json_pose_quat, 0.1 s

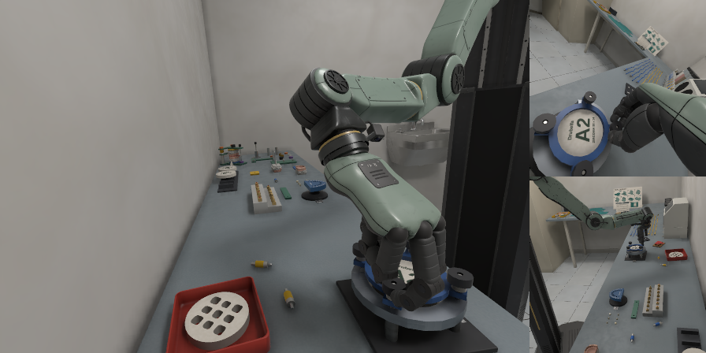R 670 185 96, -1 0 -100, 12 99 0, 16, tips 20 39 148, 31 73 150, 8 75 150, -13 51 68. Camera 929 355 317, -44 -86 -25, -88 48 -8
{"arm": {"position": [0.670, 0.185, 0.096], "rotation": [0.003, -0.058, -0.998, 0.001], "gripper": 0.016, "thumb": [0.020, 0.039, 0.148], "index": [0.031, 0.073, 0.150], "middle": [0.008, 0.075, 0.150], "ring": [-0.013, 0.051, 0.068]}}

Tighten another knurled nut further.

{"arm": {"rotation": [0.000, -0.206, -0.979, 0.000], "gripper": 0.001, "thumb": [0.022, 0.065, 0.138], "index": [0.029, 0.060, 0.145], "middle": [0.007, 0.062, 0.144], "ring": [-0.013, 0.051, 0.067]}}
